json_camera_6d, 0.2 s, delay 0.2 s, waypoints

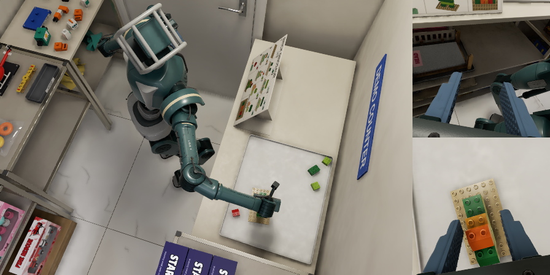R 257 263 1617, 15 0 99, 97 21 -14, 45. L -144 -484 1959, 62 78 14, -74 63 -23, 46. Base. Camera 1741, -5 -40 -92
{"right": {"position": [0.257, 0.263, 1.617], "rotation": [0.210, -0.977, -0.035, 0.966, 0.213, -0.144], "gripper": 0.045}, "left": {"position": [-0.144, -0.484, 1.959], "rotation": [0.265, -0.036, -0.964, -0.742, 0.631, -0.228], "gripper": 0.046}, "base": [0.000, 0.000, 0.000]}

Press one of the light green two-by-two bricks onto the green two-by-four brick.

{"right": {"position": [0.313, 0.223, 1.622], "rotation": [0.449, -0.884, -0.130, 0.849, 0.467, -0.249], "gripper": 0.045}, "left": {"position": [-0.144, -0.484, 1.958], "rotation": [0.257, -0.037, -0.966, -0.748, 0.626, -0.222], "gripper": 0.046}, "base": [0.000, 0.000, 0.000]}
